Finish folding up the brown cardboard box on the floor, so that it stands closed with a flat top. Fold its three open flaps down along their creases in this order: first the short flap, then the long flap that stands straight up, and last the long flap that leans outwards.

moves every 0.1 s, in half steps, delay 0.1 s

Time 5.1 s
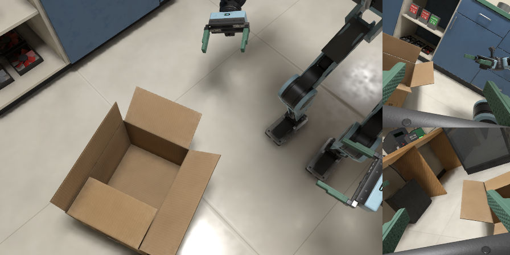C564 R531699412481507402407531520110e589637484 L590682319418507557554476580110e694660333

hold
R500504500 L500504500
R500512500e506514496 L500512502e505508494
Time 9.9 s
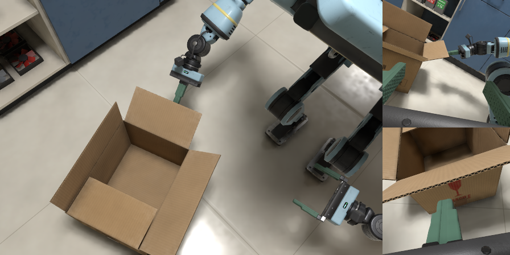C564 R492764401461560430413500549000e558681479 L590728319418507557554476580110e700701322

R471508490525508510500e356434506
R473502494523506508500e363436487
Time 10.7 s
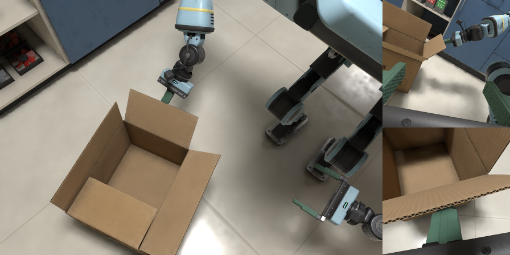C564 R481753390451570448417481552000e519661474 L590728319418507557554476580110e700701322

R463478415
R461496413502500502500
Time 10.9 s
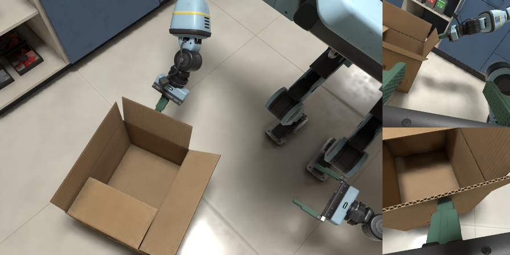C564 R476749379450570449417479552000e514664467 L590728319418507557554476580110e700701322

R461516413504500504500
R463532417
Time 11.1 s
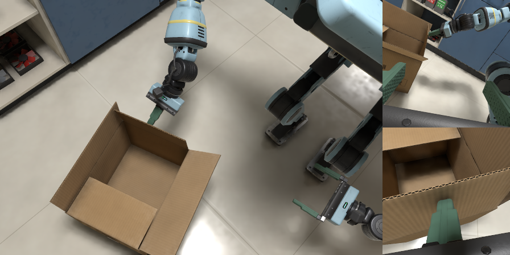C564 R472750371450570450417478552000e513667464 L590728319418507557554476580110e700701322

R468550426502502502500
R473564440504502504500
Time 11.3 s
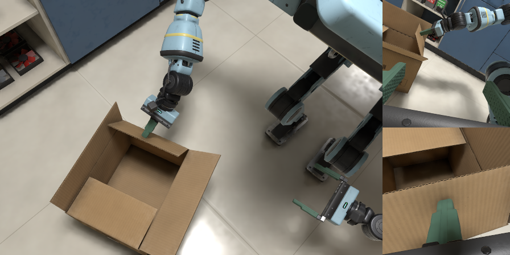C564 R468754363449570451418476552000e512674456 L590728319418507557554476580110e700701322

R482576453504500504500
R487574469
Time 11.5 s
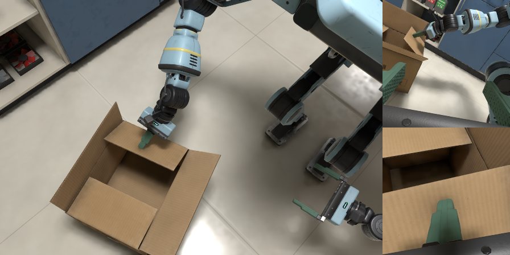C564 R466762356448571452418474552000e513682448 L590728319418507557554476580110e700701322

R493560485502500502500
R498542494
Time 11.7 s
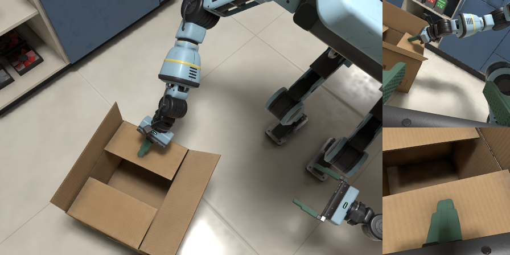C564 R464771353447571453418473551000e516689439 L590728319418507557554476580110e700701322

hold
R502510500
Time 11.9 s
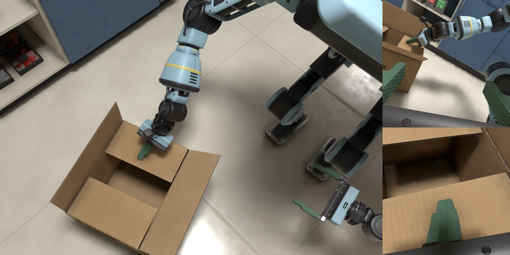C564 R464772353447570453419472551000e516690438 L590728319418507557554476580110e700701322

hold
hold
R480478500502500500500
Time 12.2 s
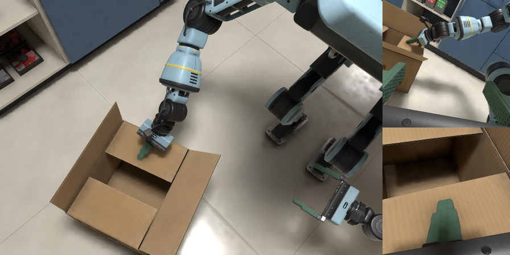C564 R464773353446570453419472551000e516690438 L590728319418507557554476580110e700701322

R458444499
R442418501502502502500
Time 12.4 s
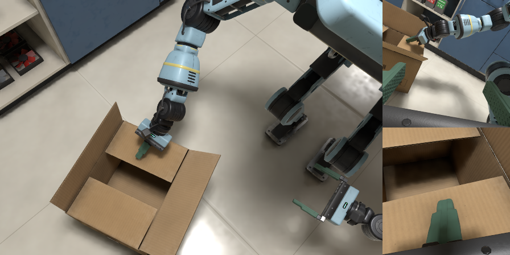C564 R461769353446571454419472551000e515689438 L590728319418507557554476580110e700701322

R442412503502502504500e461450515
R440410503502500504500e463448515
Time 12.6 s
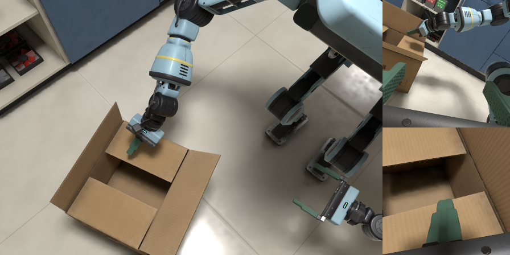C564 R453757353445570455420470551000e508680440 L590728319418507557554476580110e700701322

R438410503502500502500e463444511
R434414505504500502500e466446505
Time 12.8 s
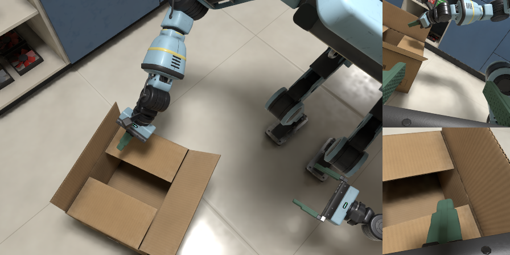C564 R448750353444570455420469551000e506678441 L590728319418507557554476580110e700701322

R430422506504500504500
R432442507504500506500
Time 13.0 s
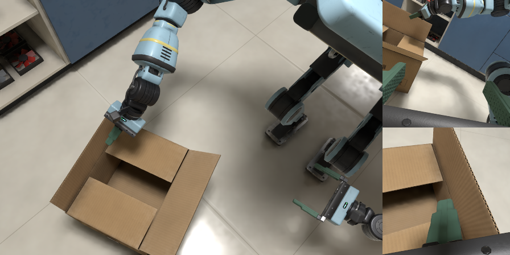C564 R441740354444570456420468551000e502671442 L590728319418507557554476580110e700701322

R436462507504500504500
R445484509504502504500
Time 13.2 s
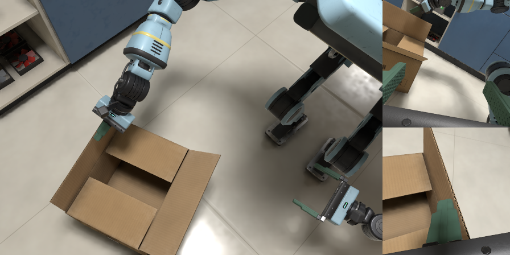C564 R434735355442570458421465550000e499667441 L590728319418507557554476580110e700701322

R452502506504502504500
R460524505504500504500
